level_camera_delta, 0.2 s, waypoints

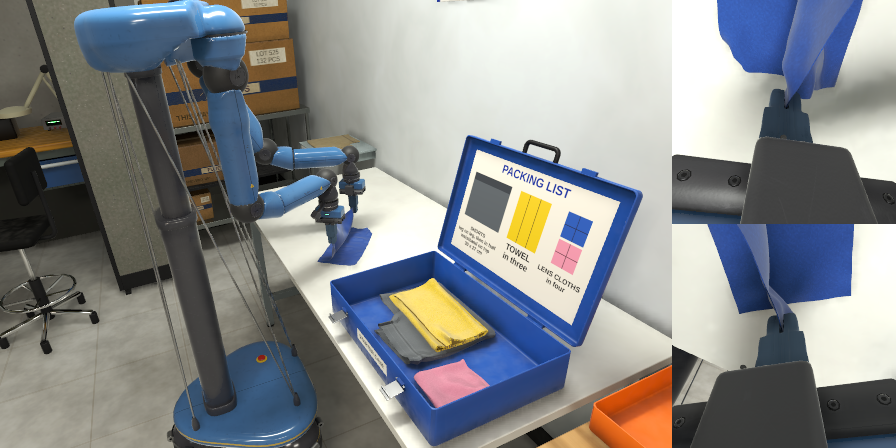R -66 756 1457, 2 100 0, 95 -2 -32, 2. L 19 756 1705, 2 100 -1, -95 2 32, 2. Base. Camera 850, -3 43 90, 100 7 0

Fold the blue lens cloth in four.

R500499500500500500498 L500499500500500500502 B500500500
